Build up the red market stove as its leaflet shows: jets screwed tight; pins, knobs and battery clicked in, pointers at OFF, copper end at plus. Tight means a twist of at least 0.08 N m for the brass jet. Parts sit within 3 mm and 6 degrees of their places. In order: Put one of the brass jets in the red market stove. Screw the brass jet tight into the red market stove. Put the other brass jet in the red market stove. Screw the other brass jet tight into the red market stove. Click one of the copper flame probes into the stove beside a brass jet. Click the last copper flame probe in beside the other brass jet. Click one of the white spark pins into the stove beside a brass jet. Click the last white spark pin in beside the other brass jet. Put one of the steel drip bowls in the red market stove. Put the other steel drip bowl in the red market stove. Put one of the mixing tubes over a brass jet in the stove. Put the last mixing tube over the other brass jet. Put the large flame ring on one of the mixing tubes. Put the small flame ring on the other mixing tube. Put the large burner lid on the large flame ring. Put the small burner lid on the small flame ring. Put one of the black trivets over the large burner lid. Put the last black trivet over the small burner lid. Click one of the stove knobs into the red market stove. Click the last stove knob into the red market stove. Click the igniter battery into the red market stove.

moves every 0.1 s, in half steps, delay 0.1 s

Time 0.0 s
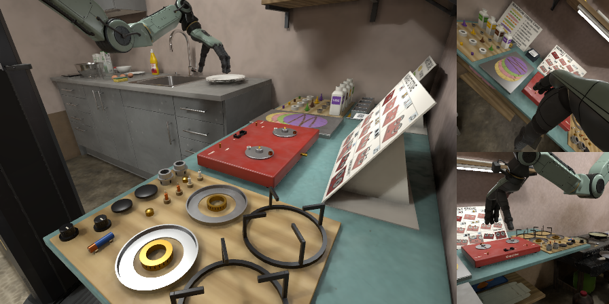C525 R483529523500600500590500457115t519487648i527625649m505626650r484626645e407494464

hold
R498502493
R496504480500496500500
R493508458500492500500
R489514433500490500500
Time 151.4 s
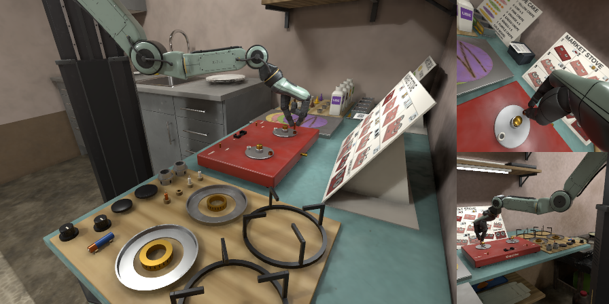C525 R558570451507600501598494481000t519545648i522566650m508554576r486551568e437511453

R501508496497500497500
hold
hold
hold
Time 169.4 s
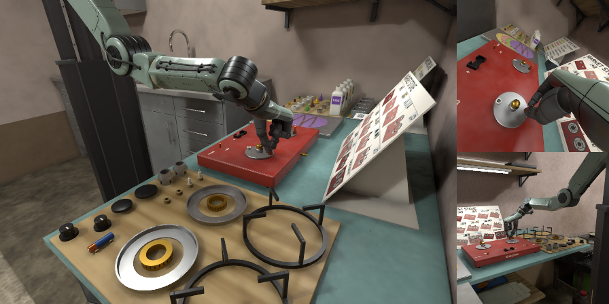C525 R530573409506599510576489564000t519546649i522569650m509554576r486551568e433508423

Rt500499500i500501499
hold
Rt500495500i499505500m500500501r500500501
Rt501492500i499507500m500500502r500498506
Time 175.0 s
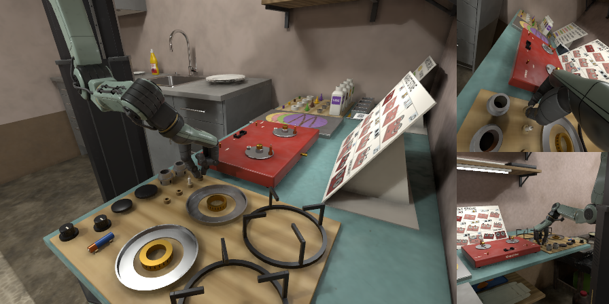C525 R478586395500600500582500557000t520546648i522567650m508552587r486549577e396526436

Rm500500496r500500497
Rt502512496r500500497
Rm500500496r500501497
hold
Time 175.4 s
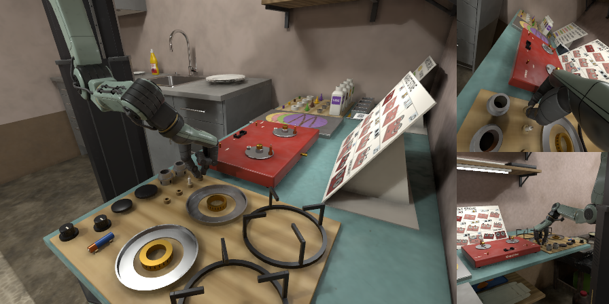C525 R478586395500600500582500557000t519546648i522567650m508553582r486549573e396526436

R500494500m500500496r500501497
R500488500
R500480500m500500497r500501497
R499474502m500501497
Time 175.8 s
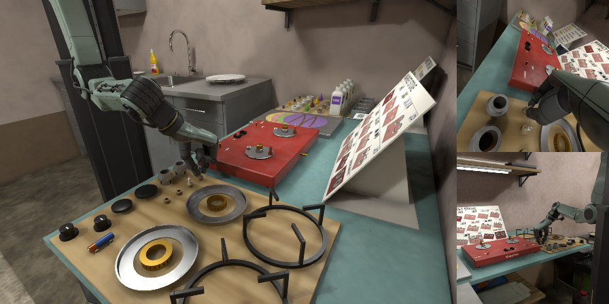C525 R478584395500600500582500557000t519546648i522567650m508553579r486550570e396526436

R500476500
R500482500r500501499
hold
hold
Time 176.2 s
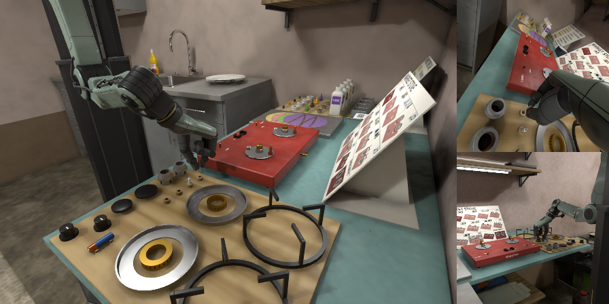C525 R478579396500600500582500557000t519546648i522567650m508554576r486551568e396526436

hold
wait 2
R504494506
R513486513500498500500
R527476526500494500500
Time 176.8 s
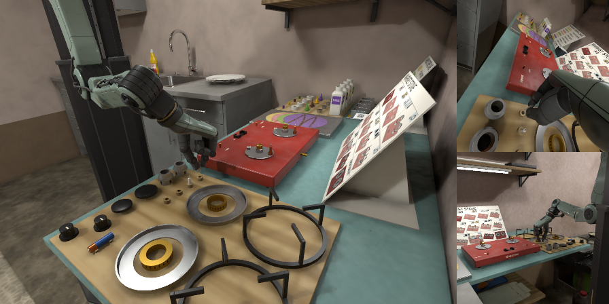C525 R478579396500600500582500557000t519546648i522567650m508554576r486552568e397526436

R539468541502492501500
R553466554503488499500
R565468564503486499500
R570476573503484499500
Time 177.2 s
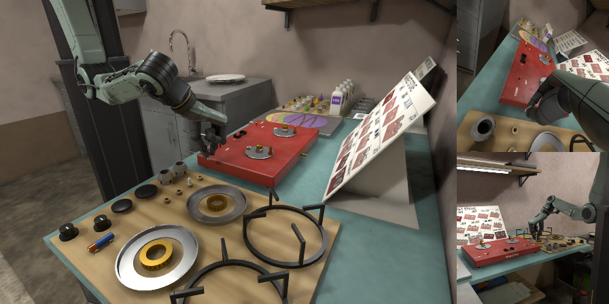C525 R487572404500600501578500562000t519546648i522567650m508554576r486552568e401526436

R573486576505482498500
R576490575505484498500t503513496
R576490575503484497500
R573490576503484497500
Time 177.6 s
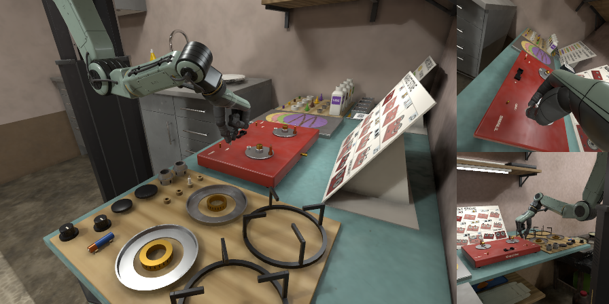C525 R503569421500600503570498571000t519546648i522567650m508554576r486552568e411523436

R573490576503484497500
R574490574504484499500
R576490575504484499500
R576490575503484497500
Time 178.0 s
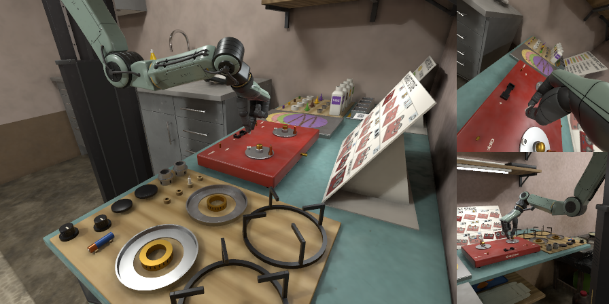C525 R519567437500600505560496580000t520546648i522567650m508554576r486552568e425517437

R574490574503484497500
R569490570505484498500
R562494561503486497500
R548508546503490497500
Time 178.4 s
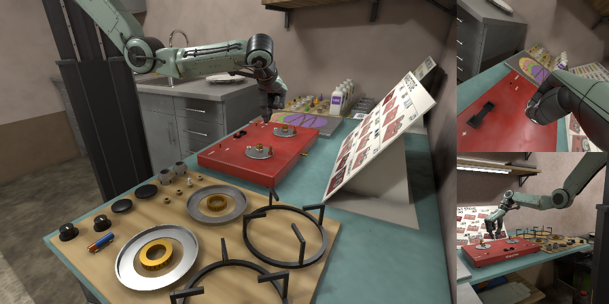C525 R535565454499600507550494587000t520546648i522567650m508554576r486552568e441507440

R532522530503494499500
R516526514
R503522503
R498514499
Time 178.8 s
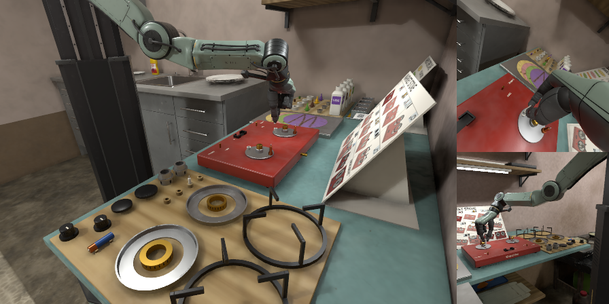C525 R543568461499600508545493589000t520546648i522567650m508554576r486552568e451499442

hold
hold
hold
hold
R501506498499500497500
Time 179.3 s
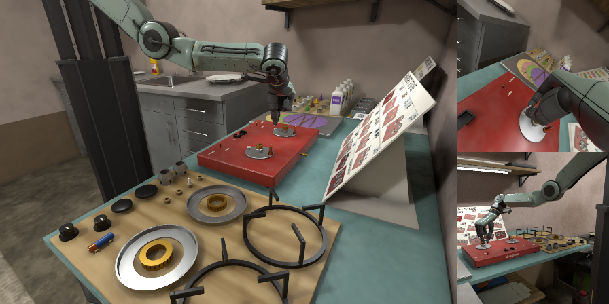C525 R543570461500600508545493589000t520546648i522567650m508554576r486552568e451499442

R501510498499500496500
R501506498
hold
hold
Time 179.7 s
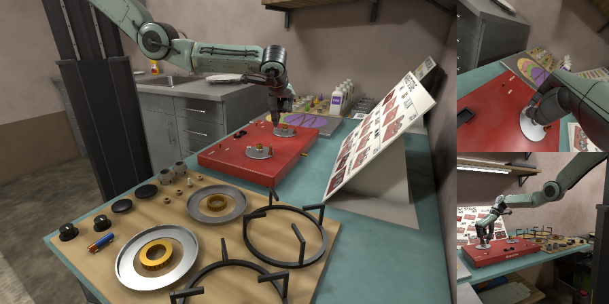C525 R543571461502600508545492589000t520546648i522567650m508554576r486552568e450500441

hold
hold
R499500502499500497500
R499500502497500497500
R497504501
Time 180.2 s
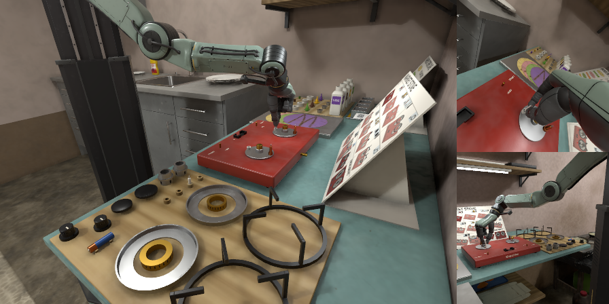C525 R543571461503600508545492589000t520546648i522567650m508554576r486552568e450500442

R500504500
R500506500
R501504498
R500504500
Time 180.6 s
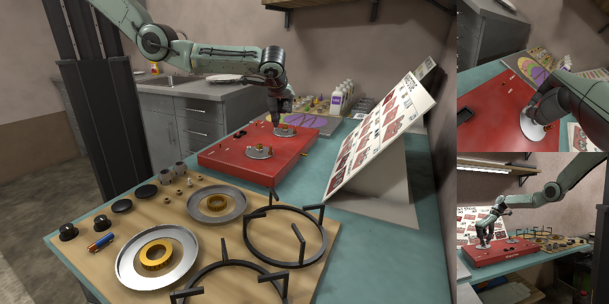C525 R543572461503600507545493589000t520546648i522567650m508554576r486552568e449501442

hold
hold
hold
hold
R500506500
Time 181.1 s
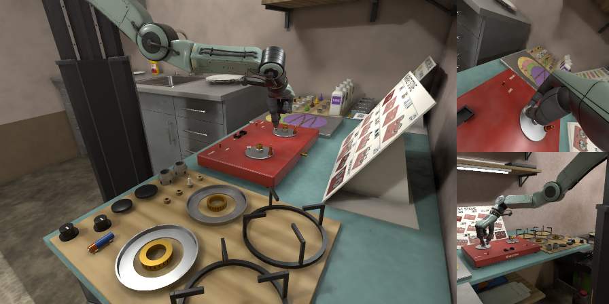C525 R543572461503600507545493589000t520546648i522567650m508554576r486552568e449501442

R500512500
R498516499
R498518499
hold
